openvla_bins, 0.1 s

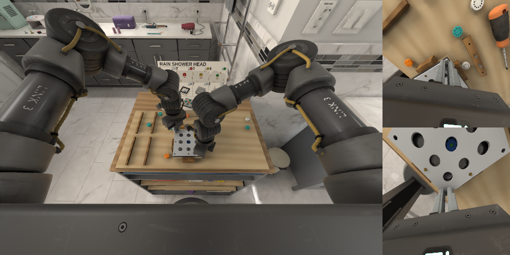R 52 120 602, 0 58 81, 44 -73 52, 8. L -79 12 678, 0 58 81, 73 -55 40, 8. Base. Head 0 54. Camera 648, 0 -58 -81

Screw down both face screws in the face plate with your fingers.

128 128 128 128 141 146 12 128 128 128 128 142 147 12 128 128 128 128 128
